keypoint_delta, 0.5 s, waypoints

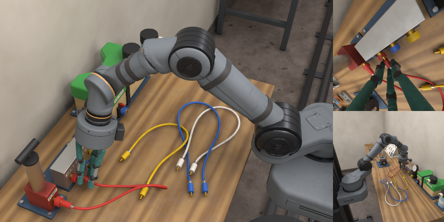R -204 940 667, -22 94 -25, 25 30 92, 20. Base. Camera 989, 1 71 70, 100 -1 0

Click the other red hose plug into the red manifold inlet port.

R494500502508502505504497488 B500500500
